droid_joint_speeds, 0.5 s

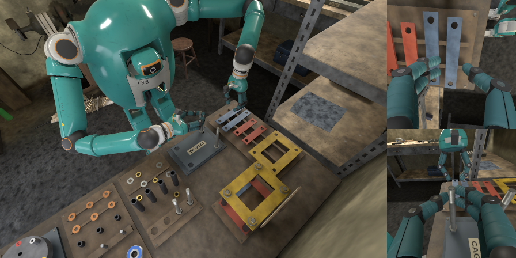R joints 38 33 -35 104 103 -49 31, 402 57 131, -1 98 -22, 100 1 1, 6, tips 0 -12 146, 12 11 146, -12 12 147. L joints 70 75 -67 117 -93 72 -123, 413 239 78, 4 -14 -99, -100 0 -4, 36, tips 0 27 146, 12 -26 147, -12 -26 147. Torso joints 476. Base. Camera 794 -251 705, -49 34 -80, 62 79 -5

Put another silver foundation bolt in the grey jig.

[0.00, -0.02, -0.01, -0.01, -0.01, 0.01, -0.01, 1.00, 0.000, 0.000, 0.000, 0.000, 0.000, 0.000, 0.000, 0.000, 0.000, 0.00, 0.00, 0.00, 0.00, 0.00, 0.00, 0.00, 0.72, 0.000, 0.000, 0.000, 0.000, 0.000, 0.000, 0.000, 0.000, 0.000, 0.000, 0.000, 0.000, 0.000]
